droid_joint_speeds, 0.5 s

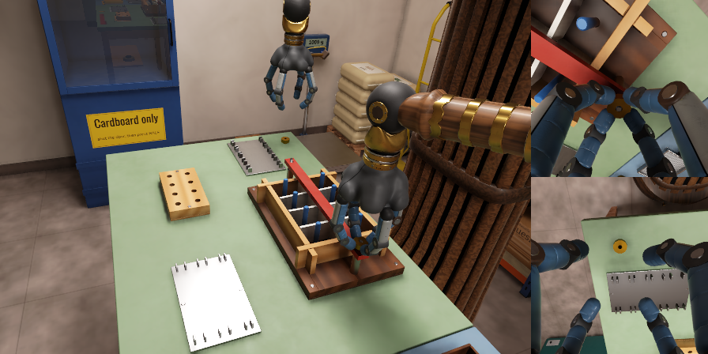R joints 84 95 -139 143 50 -59 28, 311 -382 1006, 0 0 -100, 76 65 0, 92, tips 0 -61 179, 50 0 179, 0 50 179, -51 0 179. L joints 70 69 -125 130 51 -80 63, 419 243 960, 0 0 -100, -99 13 0, 21, tips 0 20 179, 21 0 179, 0 -21 178, -20 0 178. Torso joints 544. Base. Camera 829 722 1475, -32 -78 -53, -94 35 5

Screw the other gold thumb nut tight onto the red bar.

[0.00, 0.00, 0.00, 0.00, 0.00, 0.00, 0.00, 0.74, 0.000, 0.042, -0.001, -0.024, 0.000, -0.001, 0.000, -0.025, -0.001, 0.023, 0.000, -0.001, 0.00, 0.00, 0.00, 0.00, 0.00, 0.00, 0.00, 0.97, 0.000, 0.000, 0.000, 0.002, 0.000, 0.002, 0.000, 0.000, 0.000, 0.000, 0.000, 0.000, 0.000, 0.000, 0.000, 0.000]
